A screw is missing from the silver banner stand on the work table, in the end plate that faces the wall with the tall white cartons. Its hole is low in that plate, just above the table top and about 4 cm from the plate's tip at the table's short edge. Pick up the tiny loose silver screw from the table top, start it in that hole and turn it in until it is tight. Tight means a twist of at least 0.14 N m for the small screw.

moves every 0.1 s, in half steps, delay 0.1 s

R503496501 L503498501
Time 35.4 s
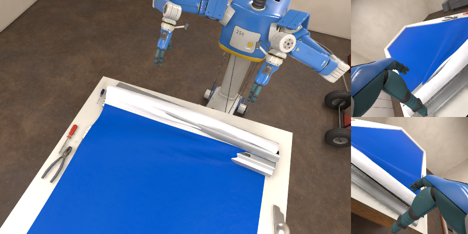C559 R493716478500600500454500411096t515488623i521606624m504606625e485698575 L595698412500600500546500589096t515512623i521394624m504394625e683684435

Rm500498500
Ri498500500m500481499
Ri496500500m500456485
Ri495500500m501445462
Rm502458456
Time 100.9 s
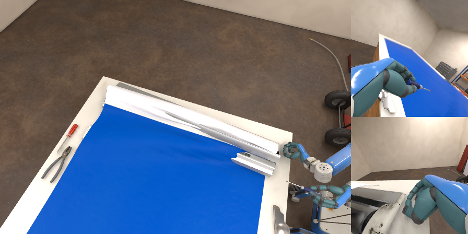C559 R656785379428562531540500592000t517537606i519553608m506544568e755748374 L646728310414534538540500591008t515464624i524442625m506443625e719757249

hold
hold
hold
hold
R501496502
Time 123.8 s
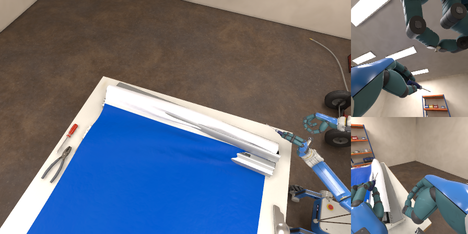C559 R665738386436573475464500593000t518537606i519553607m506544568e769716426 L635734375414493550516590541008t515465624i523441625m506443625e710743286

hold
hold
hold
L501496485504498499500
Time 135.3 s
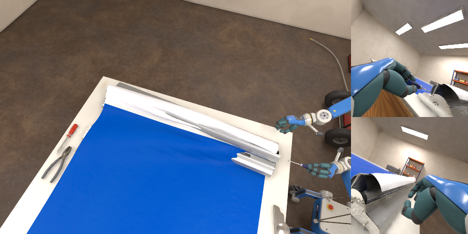C559 R646766398442578477418446520002t518534606i518560608m507543574e768714427 L678771351405516526530548583008t515465624i524441625m506443625e740773278

R461512505508486497500 L504546568e509476583
R461522503504492499500 L498540556e495468573
R460520499 L493530542e489466561
R468522500 L490518527t501492498i499506498m500502499e490470544
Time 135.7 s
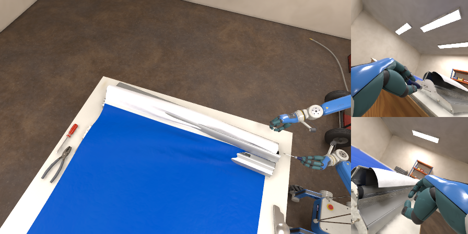C559 R639768400446581475416446507002t518534606i518560608m507543574e763717420 L679781365405515526530548583008t515464624i524441625m506443625e742769294

R478514497 L493508515t501494498i499504498m500501499e491478529
R489506498 L493502504t501495499i499504499
Li499503499
Lt501494498i499504499
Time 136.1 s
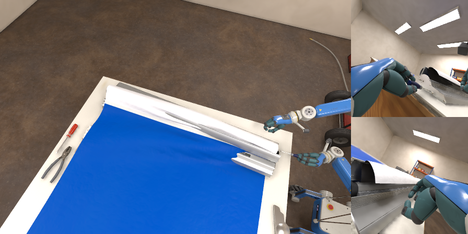C559 R634772401446581475416446506002t518534606i518560608m507543574e759723413 L677784369405516526530548583008t515465625i524441625m507442625e741765300

Lt501493498
Lt501494498
Li499505498
hold
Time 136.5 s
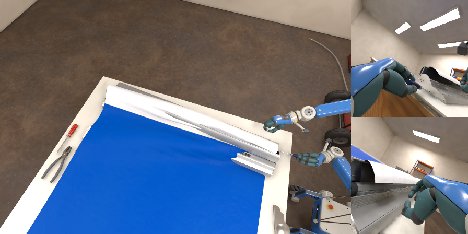C559 R633772401446581475416446507002t518534606i518560608m507543574e758723413 L677784369405516526530548582008t515465624i523441625m507442625e740764300

Lt501493498
Lt501491497i499505498m500502499
R502496495 L501496496i499506498
R502494493 L500496494t501491497m500503499
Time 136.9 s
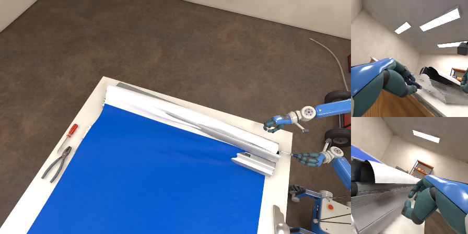C559 R633772401446581475416446507002t518534606i518560608m507543574e758723413 L677784369405516526531548582008t515465624i523441625m507442625e740764300

Lt502490497i499507498
hold
hold
L499498498500502500500
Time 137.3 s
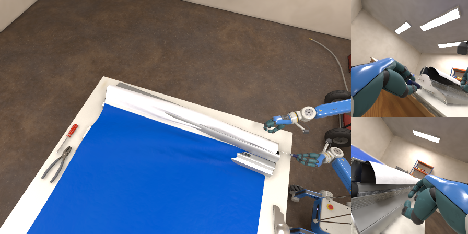C559 R633772400446581475416446507002t518534606i518560608m507543574e758723413 L676784369405516526531548582008t515464624i524441625m507442625e740765300

L495498498500504500500e486494496
L493498498500506500500e481492494
L492498496502506499500e481492494
L497500497502504499500
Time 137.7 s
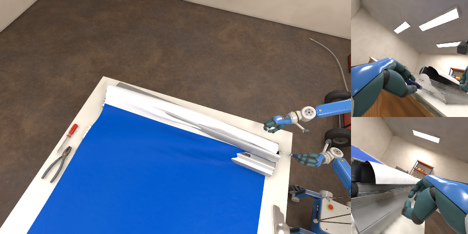C559 R633772400446580475416446507002t518534606i518560608m507543574e758723413 L676784369405516528532548582008t515464624i524441625m507442625e738764299

L499498496
Lt501491497
hold
hold
L501496497
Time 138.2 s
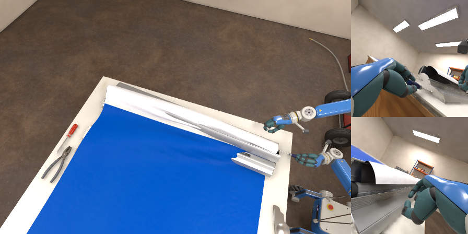C559 R633772400446581475416446507002t518534606i518560608m507543574e758723413 L675784369406516530534547581008t515464624i524441625m507443625e737764298

L500496500e491492505
Le488488508
L499494498
hold
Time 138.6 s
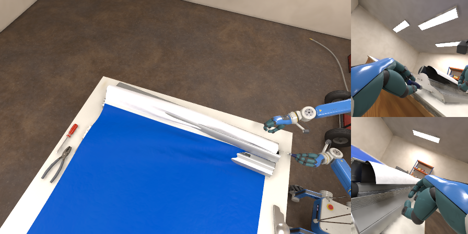C559 R633772400446581475416446507002t518534606i518560608m507543574e758723413 L675784369406516530534547581008t515464624i524441625m507443625e736763299

hold
L501498497
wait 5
L499496498
Le492490507
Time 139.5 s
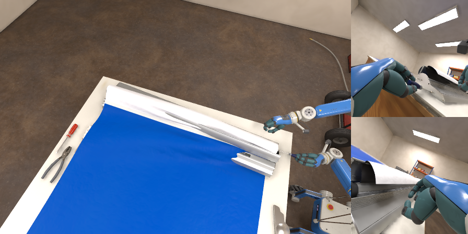C559 R633772400446581475416446507002t518534606i518560608m507543574e758723413 L675784369406516530534547581008t515464624i524441625m507443625e735762299

hold
L497496499
hold
hold
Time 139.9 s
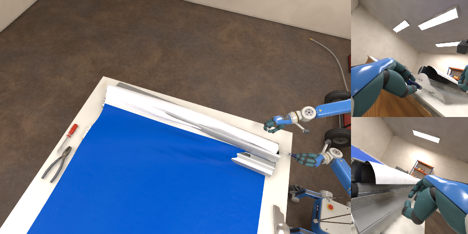C559 R633772400446580475416446507002t518534606i518560608m507543574e758723413 L675784369406516530534547581008t515464624i524441625m507443625e734761299

Lt502489497i499508497m499504499
Lt502487496
Lt502486495i498509496m500505498
Li498509497
Lt502487496m500504498
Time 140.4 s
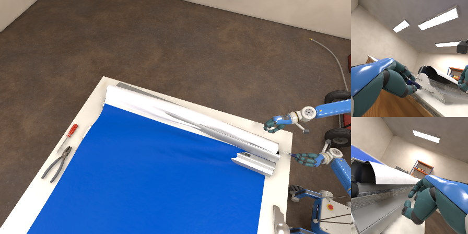C559 R633772400446580475416446507002t518534606i518560608m507543574e758723413 L674784369406516530534547581007t515464624i524441625m506443625e734761299

hold
L501498497
L502498495
hold
L502496495t502492498i499506498m500501500e505506496
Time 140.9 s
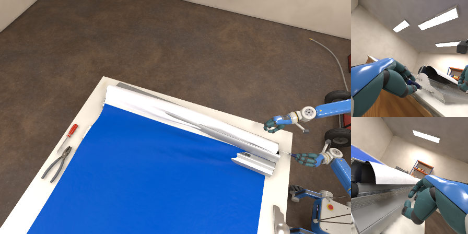C559 R633772400446581475416446507002t518534606i518560608m507543574e758723413 L675784369406516530534547581007t515464624i524441625m506443625e734761299

Lt502493498
hold
hold
Lt501493498i499505498
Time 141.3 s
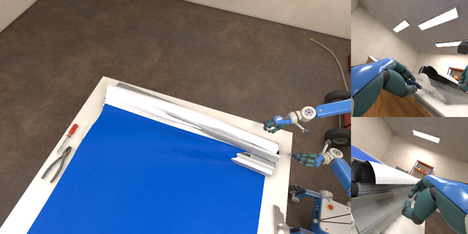C559 R633772400446581475416446507002t518534606i518560608m507543574e758723413 L675784369406516530534547581008t515464624i524441625m506443626e735762298

hold
hold
hold
L502496499
hold
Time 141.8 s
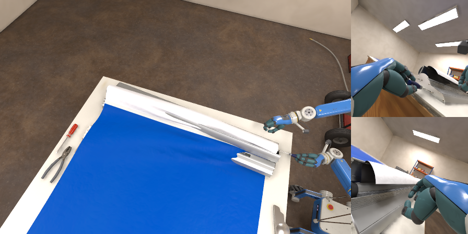C559 R633772400446581475416446507002t518534606i518560608m507543574e758723413 L675784369406516530534547581008t515464624i524441625m506443626e735762298

hold
L501498497
hold
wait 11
Lt502492498i498506498m500502498
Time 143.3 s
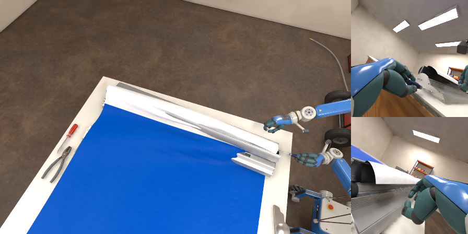C559 R633772400446581475416446507002t518534606i518560608m507543574e758723413 L675784369406516530534547581008t515464624i524441625m506443626e735762299

hold
hold
Lt502491497i499507498m500503499
Lt502490497
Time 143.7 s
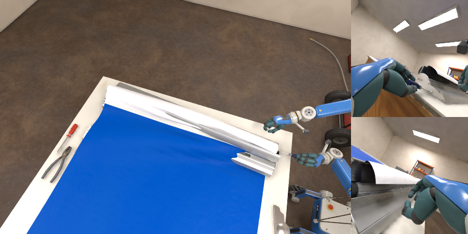C559 R633772400446581475416446507002t518534606i518560608m507543574e758723413 L675784369406516530534547581008t515464624i524441625m506443625e735762299

hold
L503496497i498508497
Lt502491497
hold
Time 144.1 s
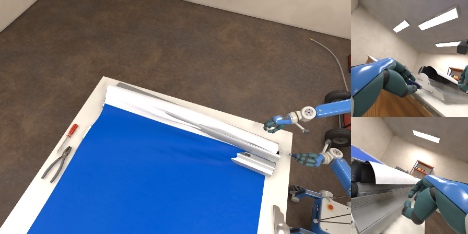C559 R633772400446581475416446507002t518534606i518560608m507543574e758723413 L675784369406516530534547581007t515464624i524441625m506443625e735762299

hold
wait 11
L502496499
L503496503e497492510
Le493490511
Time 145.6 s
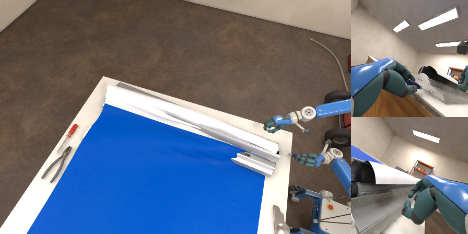C559 R633772400446581475416446507002t518534606i518560608m507543574e758723413 L675784369406516530534547581007t515465624i524441625m506443625e735762299

hold
hold
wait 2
L499494498
hold
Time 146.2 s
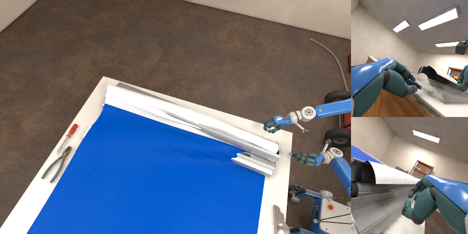C559 R633772400446581475416446507002t518534606i518560608m507543574e758723413 L675784370406516530534547581007t515465624i524441625m506443625e734761300

Lt501490497m500502500
hold
L499496498
hold
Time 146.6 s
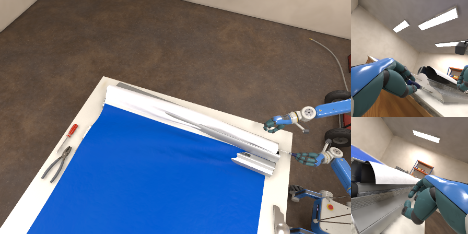C559 R633772400446581475416446507002t518534606i518560608m507543574e758723413 L675784370406516530534547581007t515464624i524441625m506443626e734761300

hold
L499498498t501491498i499506498m500502499
hold
Lt501492498
Lm500501499
